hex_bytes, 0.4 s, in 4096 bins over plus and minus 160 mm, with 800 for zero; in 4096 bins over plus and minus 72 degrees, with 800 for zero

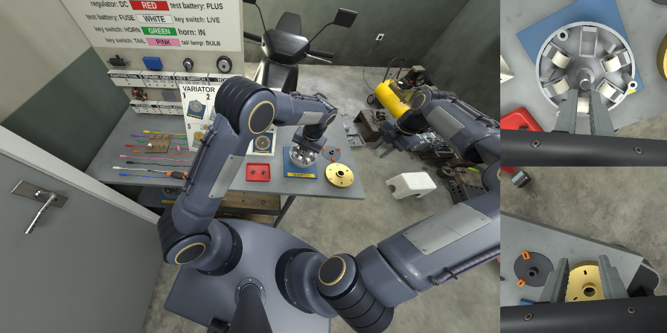R 513 534 396, 0 100 0, 32 0 -95, 34. L 220 579 412, 0 100 0, 83 0 -56, 13. Base. Head 17 59. Camera 676, 0 85 52, 100 0 0

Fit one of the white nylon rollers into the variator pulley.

800800800800800800B048047F483D800800800E7A800800800800800
